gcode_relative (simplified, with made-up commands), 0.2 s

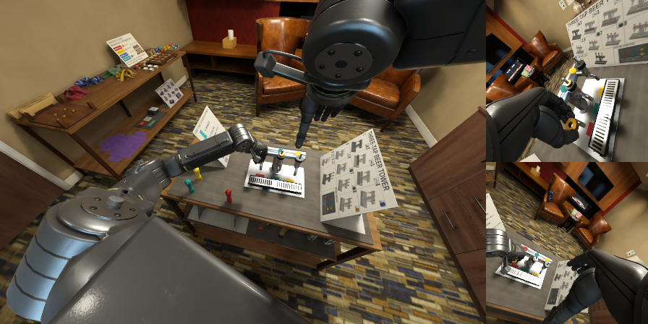R 408 57 570, 0 0 -100, 100 0 0, 81, tips 13 -10 103, 18 89 104, 3 90 105, -11 90 102, -24 88 86. L 546 202 246, 0 0 -100, -95 31 0, 16, tips 12 -23 105, 20 -51 105, 5 -52 105, -9 -35 47, -18 -35 43. Base. Camera 121 40 775, 56 32 -77, 49 -87 0

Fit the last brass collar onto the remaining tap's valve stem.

T2 G91 G1 X31.7 Y-37.3 Z15.5 A-0.2 B0.2 C-6.0 S1.1
